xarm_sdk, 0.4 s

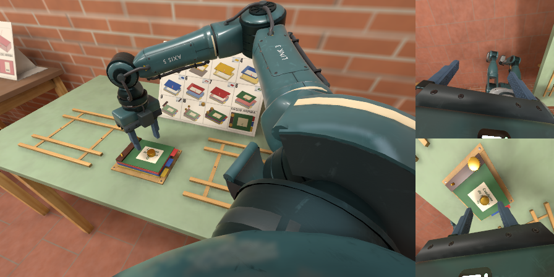R 454 -273 98, 0 0 -100, -9 -100 0, 56. L 304 284 322, 0 0 -100, 0 -100 0, 110. Base. Head -54 43. Camera 78 -67 465, 43 -59 -68, -81 -59 0
right.set_servo_cartesian([454.5, -272.5, 98.2, 179.9, 0.2, -4.9])
right.set_gripper_position(431)
left.set_servo_cartesian([304.1, 284.4, 321.7, 180.0, 0.0, 0.0])
left.set_gripper_position(850)
base.move(0.0, 0.0, 0.0)
head.move(-53.7, 43.0)

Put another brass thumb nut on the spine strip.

right.set_servo_cartesian([454.5, -272.7, 93.3, 179.9, 0.2, -4.9])
right.set_gripper_position(292)
left.set_servo_cartesian([304.0, 284.4, 321.6, 180.0, 0.0, 0.0])
base.move(0.0, -0.1, 0.0)
